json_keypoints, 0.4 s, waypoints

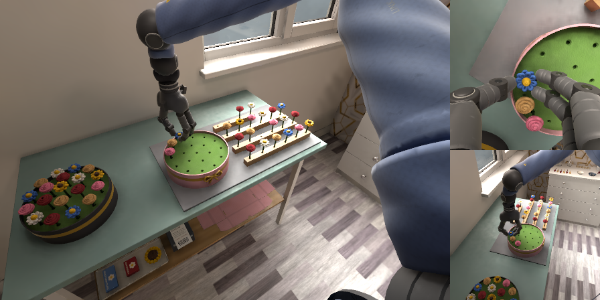R 778 -44 109, 0 0 -100, -69 -73 0, 26, tips 0 -25 176, 15 26 178, -15 21 177. Base. Camera 135 -28 595, 70 -22 -68, -30 -96 0
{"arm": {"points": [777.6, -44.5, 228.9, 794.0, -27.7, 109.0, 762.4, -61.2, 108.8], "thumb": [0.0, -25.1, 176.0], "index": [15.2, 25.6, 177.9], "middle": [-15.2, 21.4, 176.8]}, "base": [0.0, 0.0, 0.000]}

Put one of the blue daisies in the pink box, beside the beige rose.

{"arm": {"points": [778.2, -44.9, 229.0, 796.2, -26.3, 109.1, 761.1, -63.5, 108.9], "thumb": [0.0, -28.3, 176.1], "index": [15.2, 28.5, 177.9], "middle": [-15.2, 25.0, 176.9]}}
